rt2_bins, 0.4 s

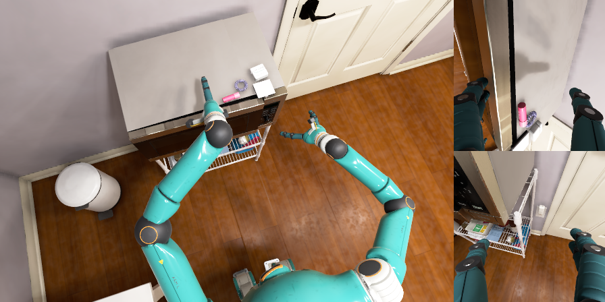R 654 -298 71, 74 15 -66, 27 -96 7, 126, tips 0 -75 146, 12 74 147, -12 74 147. L 731 44 335, 72 -8 -69, 69 -1 73, 126, tips 0 75 146, 12 -74 147, -12 -74 147. Camera 308 122 1198, 28 -9 -96, -31 -95 0

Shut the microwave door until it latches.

0 128 128 128 128 128 128 1 128 128 128 128 128 128 128 128 128 140 119 128 128 127 133 8 128 128 128 128 128 128 128 128 128
